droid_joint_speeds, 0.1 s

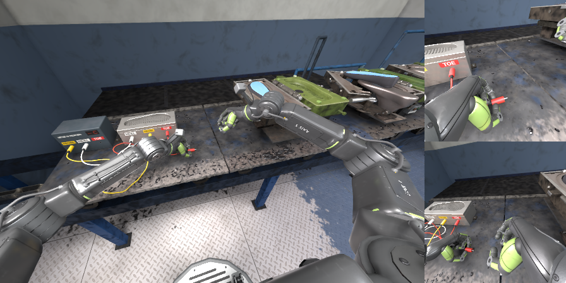R joints 67 57 -57 107 -108 58 -108, 554 -181 122, 5 67 -74, 98 -18 -9, 9, tips 17 30 106, 18 65 108, 6 43 74, -10 40 66, -21 40 59. L joints 65 24 -74 90 45 -50 77, 573 -56 -3, -3 -56 -83, -100 7 -1, 1, tips 18 -34 105, 19 -57 107, 6 -43 71, -10 -40 64, -21 -39 57. Torso joints 256. Base. Camera 114 -34 472, 71 -19 -68, -27 -96 -1

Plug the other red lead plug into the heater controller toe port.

[0.00, 0.00, 0.00, 0.00, 0.00, 0.00, 0.00, 0.90, 0.000, 0.000, 0.000, 0.000, 0.000, 0.000, 0.000, 0.000, 0.000, 0.000, 0.000, 0.000, 0.000, 0.000, 0.000, 0.04, 0.01, 0.05, 0.05, 0.02, -0.13, 0.09, 1.00, 0.000, 0.000, 0.000, 0.006, 0.012, 0.003, 0.000, 0.000, -0.009, 0.000, 0.000, -0.010, 0.003, -0.002, -0.011, 0.000, 0.000, 0.000, 0.00]
